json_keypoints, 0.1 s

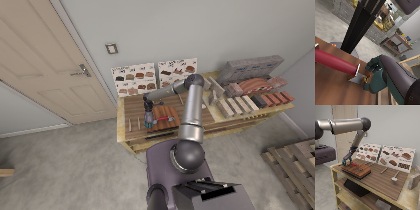R 384 116 859, 0 0 -100, -99 16 0, 41, tips 10 19 124, 21 75 126, 4 76 126, -13 76 122, -28 78 109. Base. Camera 13 140 1682, 55 -11 -83, -20 -98 0
{"arm": {"points": [384.1, 116.2, 978.6, 414.3, 111.5, 858.6, 354.2, 121.3, 858.6], "thumb": [10.0, 19.3, 123.8], "index": [21.3, 74.8, 125.7], "middle": [3.6, 75.7, 125.6], "ring": [-12.5, 75.7, 121.8], "little": [-27.9, 77.8, 108.8]}, "base": [0.0, 0.0, 0.000]}

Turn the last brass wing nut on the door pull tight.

{"arm": {"points": [359.1, 103.6, 979.0, 390.7, 96.6, 859.0, 327.6, 110.9, 859.0], "thumb": [15.0, 15.3, 123.8], "middle": [3.7, 76.1, 125.6], "ring": [-12.6, 76.4, 122.0], "little": [-28.2, 77.8, 109.3]}, "base": [-0.1, -0.3, 0.000]}
